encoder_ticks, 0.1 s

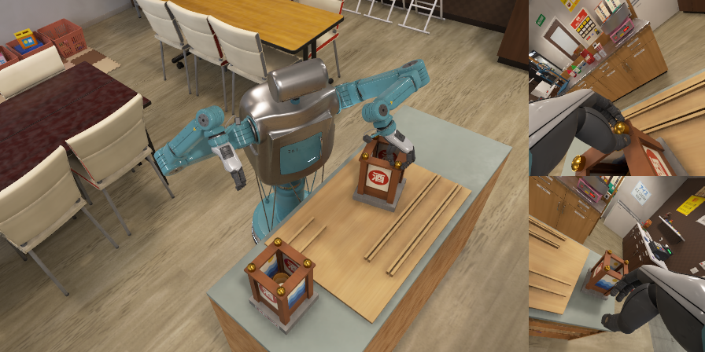R joints 140 76 -68 116 99 -109 42, 401 -360 1154, 0 0 -100, 100 0 0, 35, tips 15 22 124, 24 72 125, 7 71 125. L joints 143 36 -103 110 87 -102 107, 523 198 1054, 0 0 -100, -76 -65 0, 22, tips 15 -29 125, 23 -66 125, 6 -65 126. Torso joints 182. Base. Camera 1278 -567 2101, -65 22 -73, 42 90 -10
3644,2917,1274,3370,3179,811,2521,35,15,22,124,24,72,125,7,71,125,3676,2460,871,3302,3041,891,3268,22,15,-29,125,23,-66,125,6,-65,126,182,0,0,2048

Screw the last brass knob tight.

3646,2915,1275,3368,3180,810,2521,35,15,22,124,23,72,125,7,71,125,3670,2553,897,3361,3006,1012,3033,5,15,-37,122,23,-63,124,6,-62,124,181,0,0,2048
